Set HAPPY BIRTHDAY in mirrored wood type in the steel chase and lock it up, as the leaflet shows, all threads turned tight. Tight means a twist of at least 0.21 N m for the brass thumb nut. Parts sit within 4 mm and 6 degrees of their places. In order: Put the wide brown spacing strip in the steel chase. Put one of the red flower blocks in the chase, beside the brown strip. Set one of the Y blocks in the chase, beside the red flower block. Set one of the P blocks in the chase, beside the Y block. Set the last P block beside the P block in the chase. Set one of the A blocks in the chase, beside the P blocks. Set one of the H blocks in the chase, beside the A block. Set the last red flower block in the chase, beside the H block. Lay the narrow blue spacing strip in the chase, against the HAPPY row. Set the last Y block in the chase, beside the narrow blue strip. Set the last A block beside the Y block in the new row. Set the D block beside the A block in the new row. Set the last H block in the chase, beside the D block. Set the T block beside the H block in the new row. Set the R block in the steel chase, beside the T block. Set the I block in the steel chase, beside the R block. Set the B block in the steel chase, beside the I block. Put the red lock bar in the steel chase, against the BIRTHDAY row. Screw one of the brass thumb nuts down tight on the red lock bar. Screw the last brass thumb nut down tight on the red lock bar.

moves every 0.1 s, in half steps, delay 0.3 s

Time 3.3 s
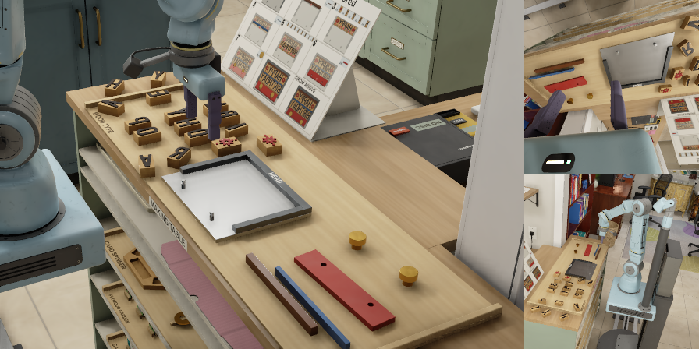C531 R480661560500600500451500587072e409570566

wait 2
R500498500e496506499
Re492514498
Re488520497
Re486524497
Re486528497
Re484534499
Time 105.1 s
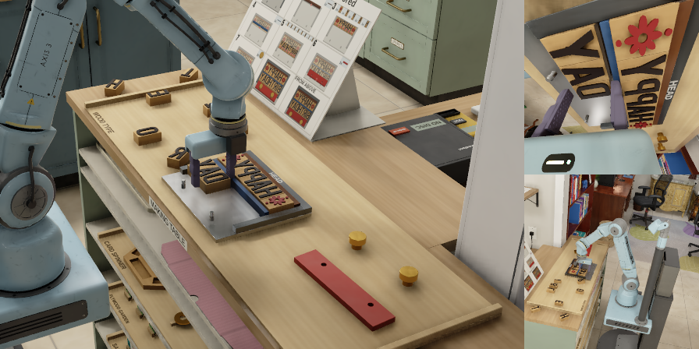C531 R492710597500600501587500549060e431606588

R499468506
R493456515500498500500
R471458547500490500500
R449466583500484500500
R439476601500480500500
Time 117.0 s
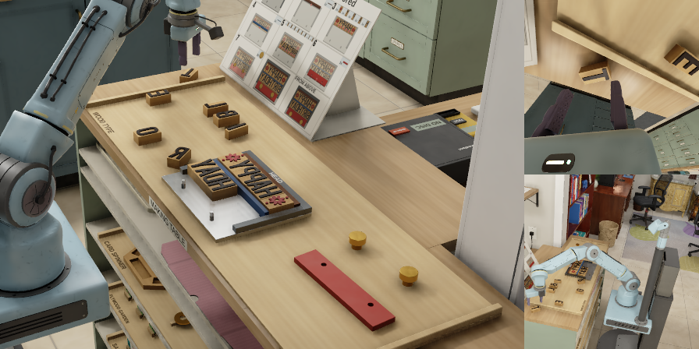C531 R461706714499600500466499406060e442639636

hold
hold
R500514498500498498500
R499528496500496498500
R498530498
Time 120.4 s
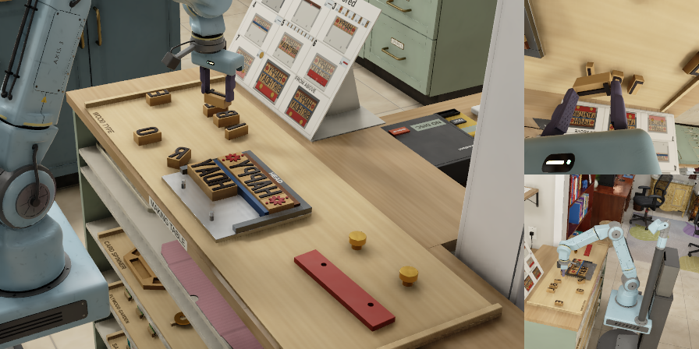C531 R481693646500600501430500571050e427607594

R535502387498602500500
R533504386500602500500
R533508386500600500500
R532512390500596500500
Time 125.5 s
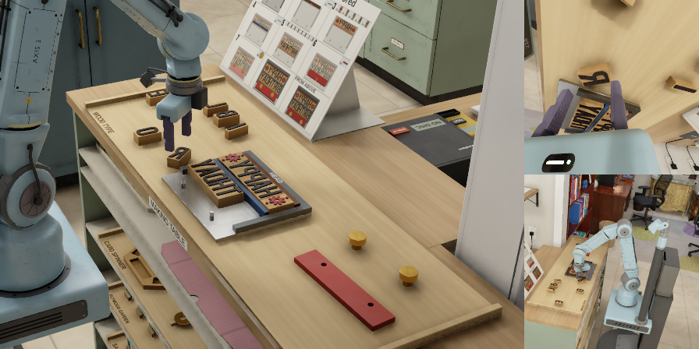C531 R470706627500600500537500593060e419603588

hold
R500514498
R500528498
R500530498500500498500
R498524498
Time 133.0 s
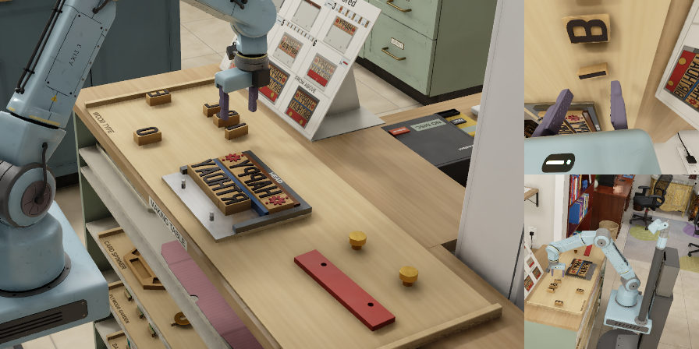C531 R501705654499600499578501562060e439620615

hold
R498514500
R497526497
R497528497
R497522497
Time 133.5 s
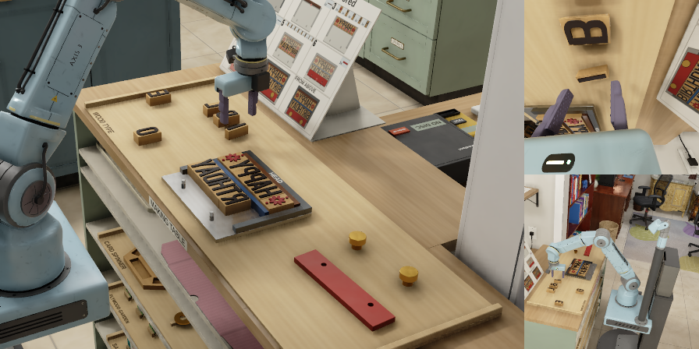C531 R501706654500600499578501562060e439620615

R498516500
R498510500
hold
hold
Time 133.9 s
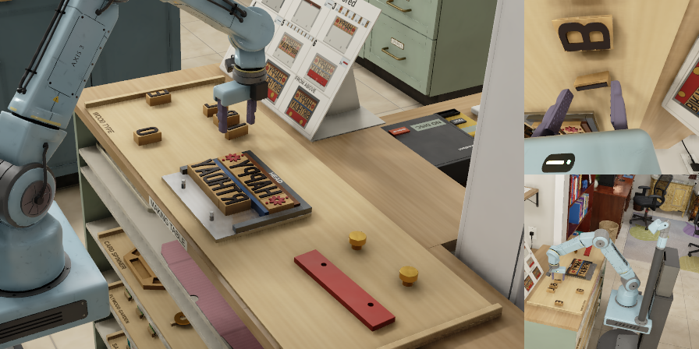C531 R500711653500600499578501562060e440621616

hold
R500500500500498500460
R500500500500498500460
R500500498500500500460
R500500498500500500460
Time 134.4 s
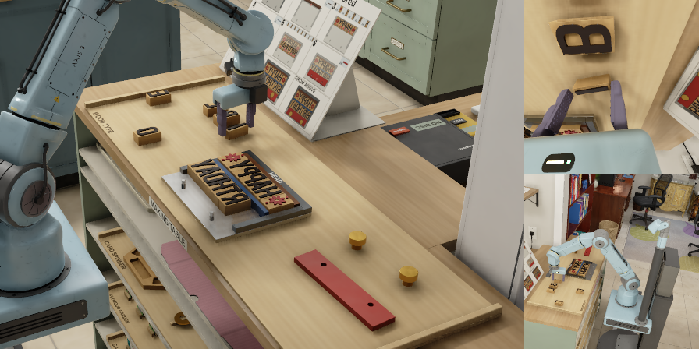C531 R500713653500600499578501563060e440621617

R500500500500500500490
R500500502500500500490
R500484500500500500490
R500458498
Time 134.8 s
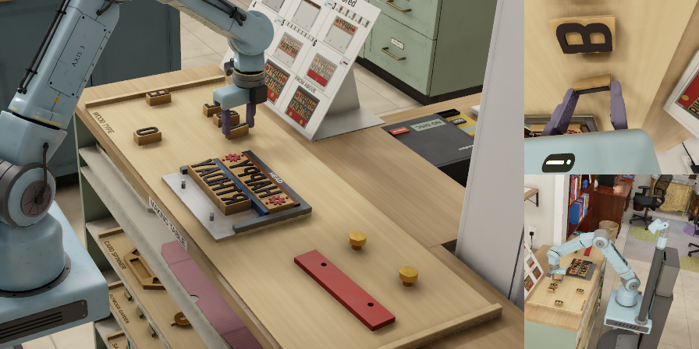C531 R500713653500600499578501563050e440621617

R502442472500502500500
R506440428500504500500
R509448391500506500500
R509464375500508500500
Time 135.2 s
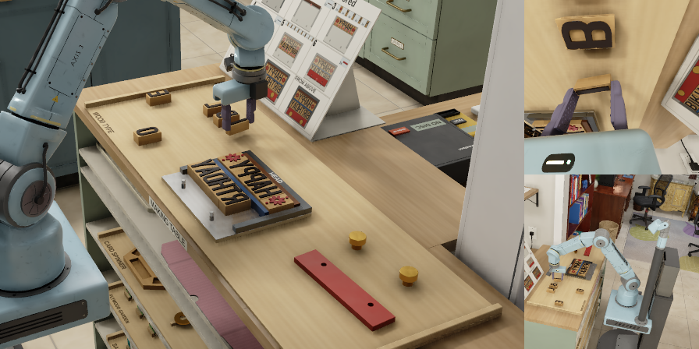C531 R500707652500600499578501563050e438618613

R507478373500508500500
R508484367500508500500
R508490367498510500500
R508496369498510500500
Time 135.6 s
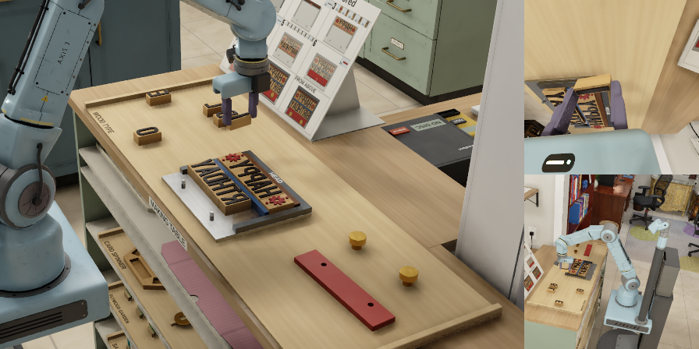C531 R502697629500600500581500559050e434610598

R508500371500508500500
R510504369500508500500
R509512385500508500500
R506520405
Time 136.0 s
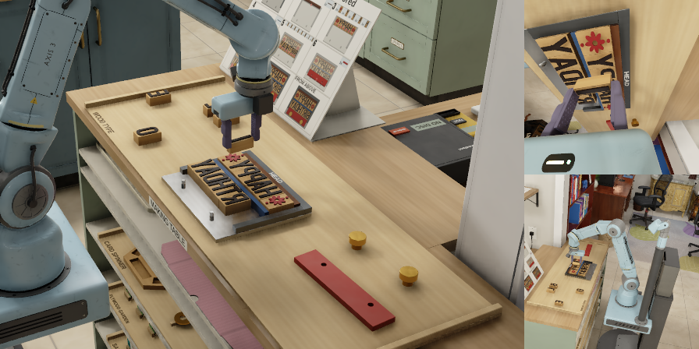C531 R503695599501600500585500553050e432606586

R505528438498504500500
R502528472
R499522494
R500512500
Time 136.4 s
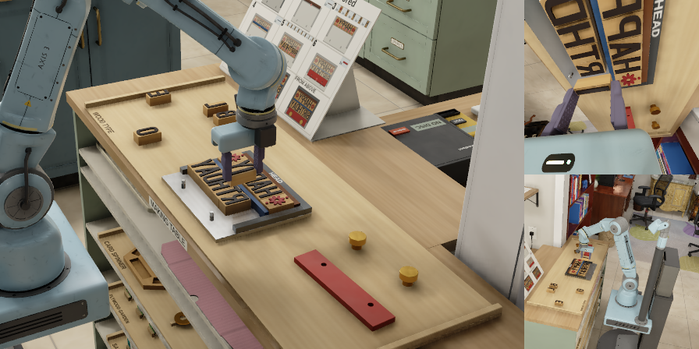C531 R505699576501600500587499550050e435606581

hold
hold
hold
R498510500500498502500
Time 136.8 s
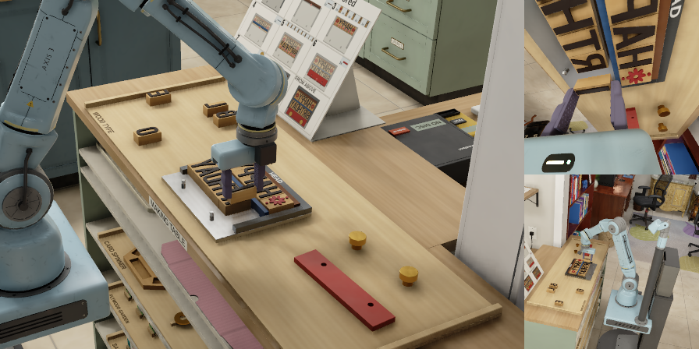C531 R505703574501600499587500549050e437607582

R496520499
R498526500
R498524500
R500522500
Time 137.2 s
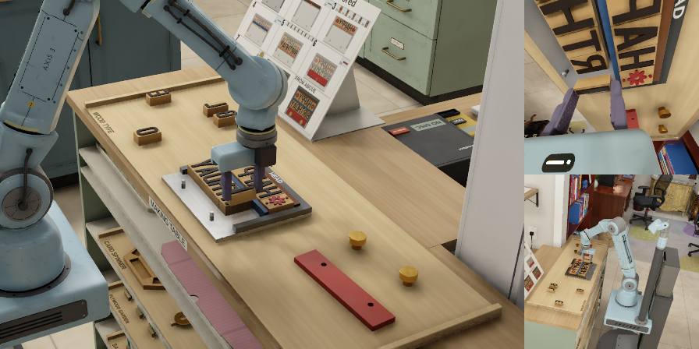C531 R505705574500600499587501550050e438608582

R500516500
R500510502
hold
R500502502
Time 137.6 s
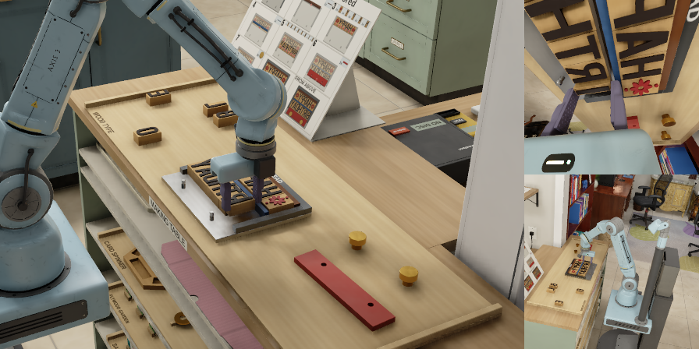C531 R505710574500600499587501549050e441609583

hold
hold
hold
R502500500500500500510
hold
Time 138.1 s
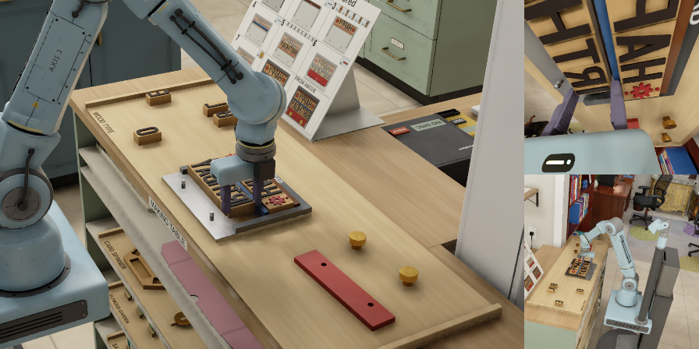C531 R505710574500600499587501549050e441609583

hold
hold
R500498500
R500490500
R499476504
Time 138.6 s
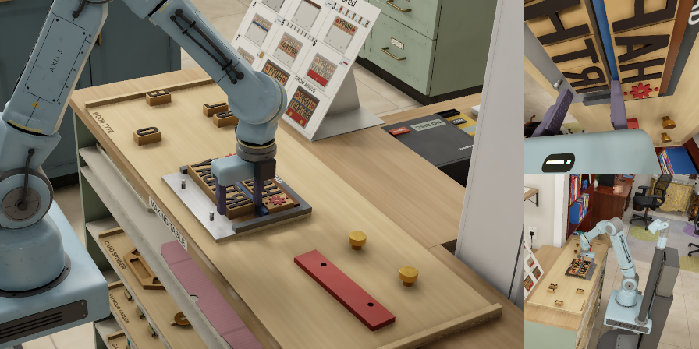C531 R505710574500600499587501549060e441609583

R498458510
R496452538
R492460582
R489470614
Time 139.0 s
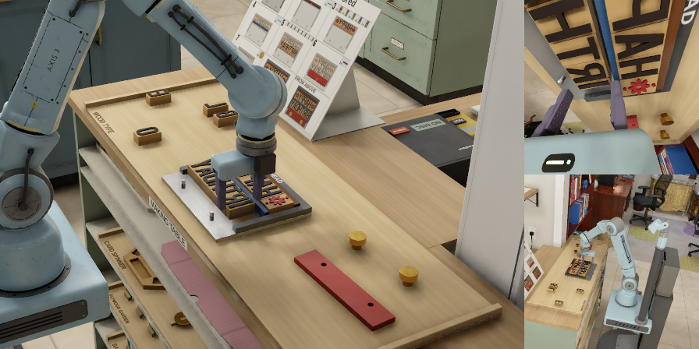C531 R505705575500600499587501549060e438608583

R487478626
R485486628
R484492630
R487496628
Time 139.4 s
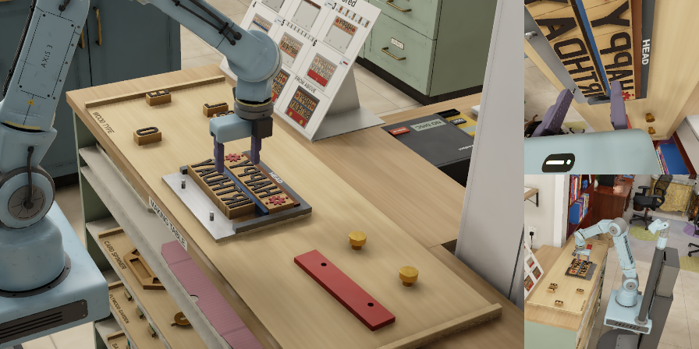C531 R503698597500600499587501549060e432607588

R487500628
R487502628
R487504628
R487510626
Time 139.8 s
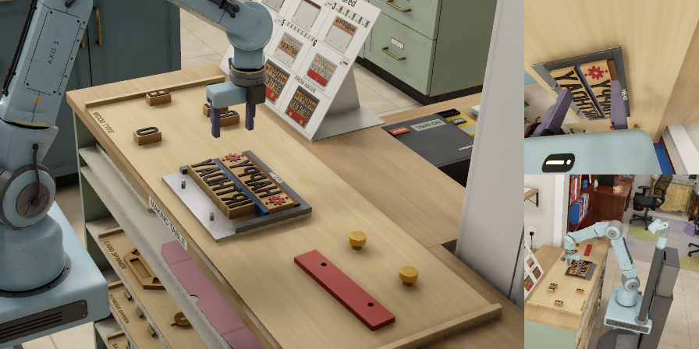C531 R499697626500600499587501549060e432609599

R485514624
R488520610502500498500
R491526588
R494530558
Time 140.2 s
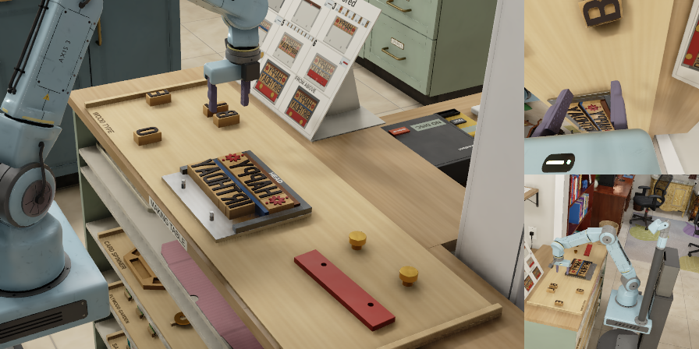C531 R496698654499600499587501549060e434616613

R497528524
R501520504
R502510498
R500504498
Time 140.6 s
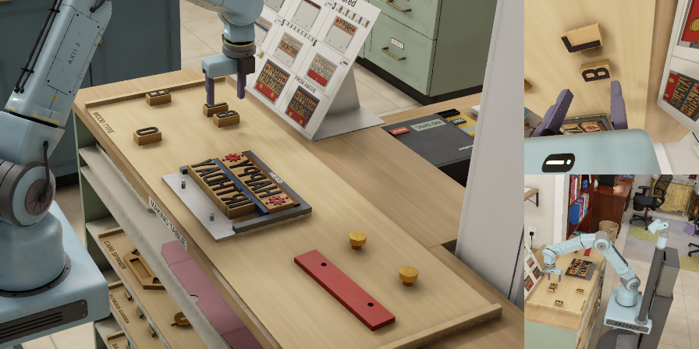C531 R494704668500600500587500549060e435622621

hold
R500500500
hold
hold
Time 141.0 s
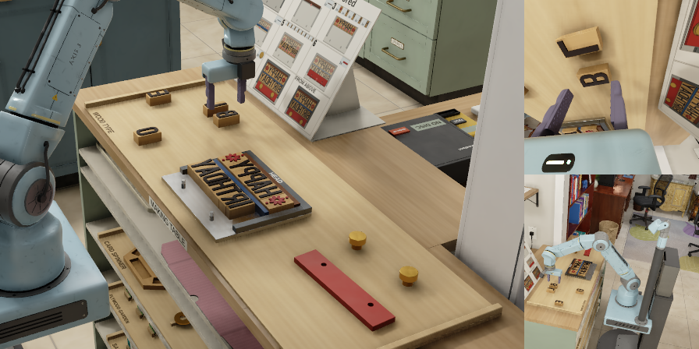C531 R494706668500600500587500549060e435622622

R500514500
R500528500
R498530500498502500500
R498524498
R498516498500500500500
R498508500
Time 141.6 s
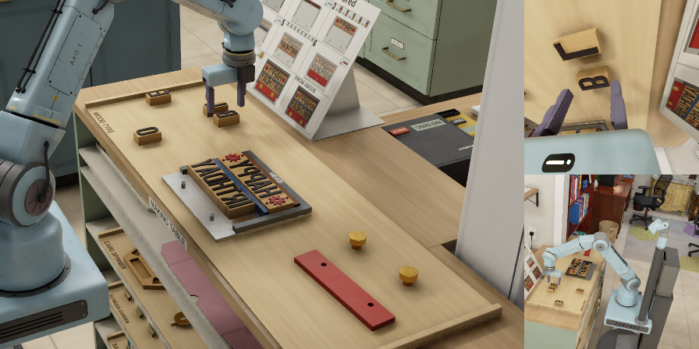C531 R494709668500600500587500549060e436623622

R498502500
hold
hold
hold
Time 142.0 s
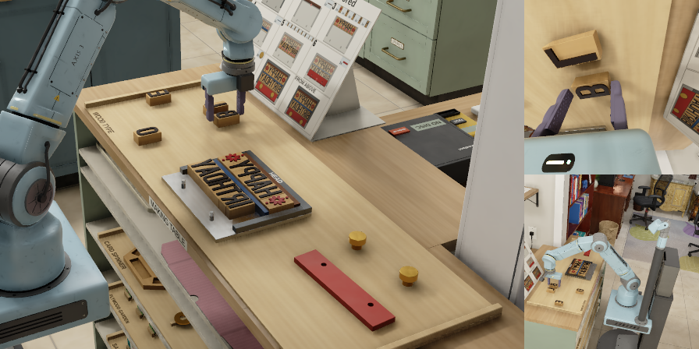C531 R494713667500600499587500549060e436624624

R500500500500500500460
R500500500500500500460
R500500500500500500460
R500500500500500500460
R500500500500500500490
R500500500500500500490
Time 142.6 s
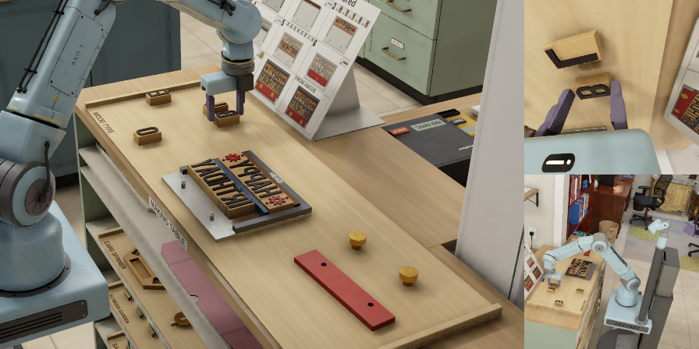C531 R494713667500600499587500549051e436624623

R500496500500500500490
R500476500
R501452494
R505442458
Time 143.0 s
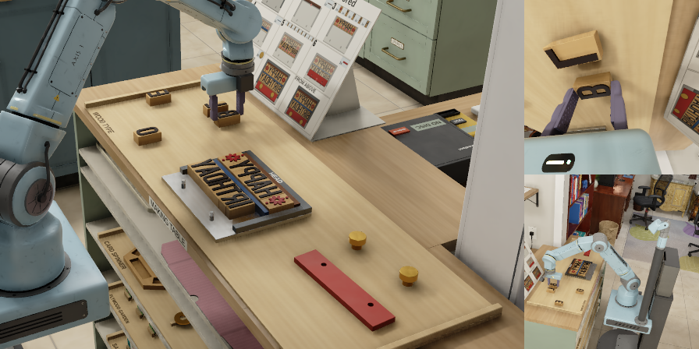C531 R494713667500600499587500549050e436624623

R511446421
R515456393
R515470385
R516478381
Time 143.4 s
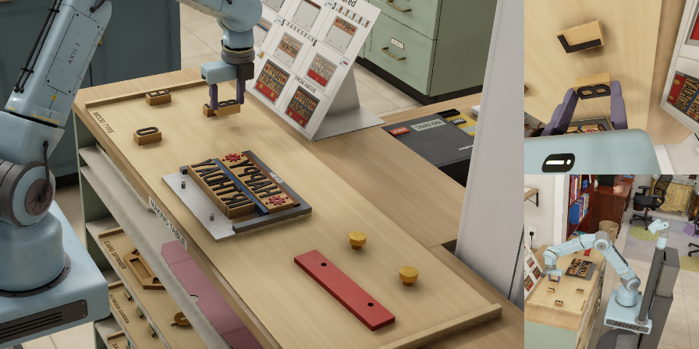C531 R495703661501600499587500549050e434618615

R518484381
R518488379
R516492379
R516494379
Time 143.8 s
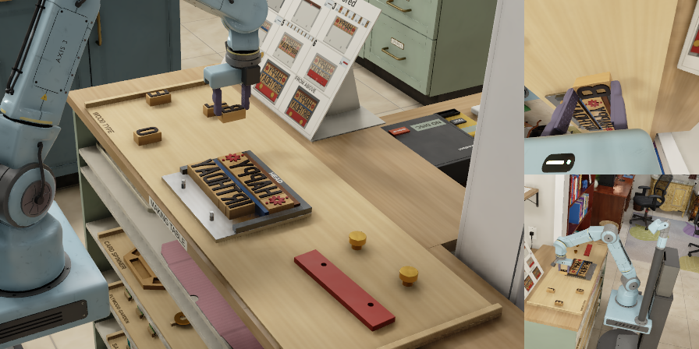C531 R498696635501600500587500549050e432610601

R516496379
R516500381
R516504381500500502500
R517508383
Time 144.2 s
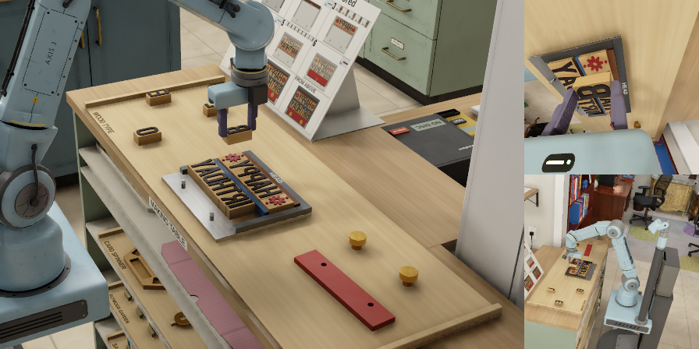C531 R502694608501600500587500549050e431607589

R515512393
R511520410
R508526434
R506528464
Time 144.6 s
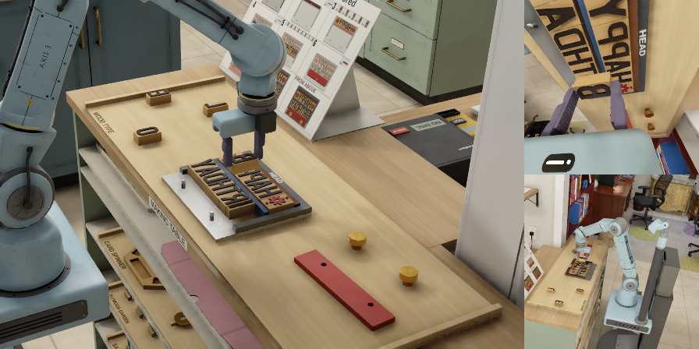C531 R506696582500600500587500549050e435606582

R501524488
R500514500
R500506500
hold
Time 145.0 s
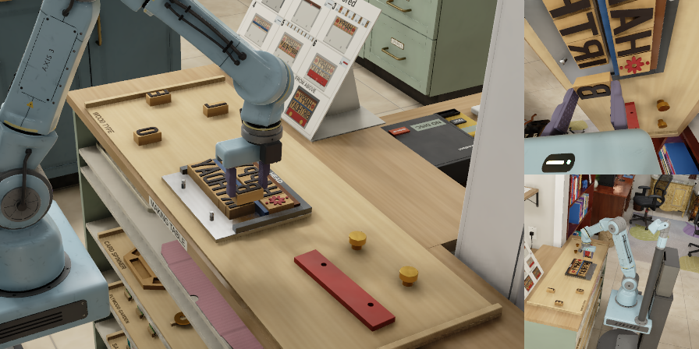C531 R507701570500600500587501549050e439608581

hold
hold
R500510500
R498520498
R498522500
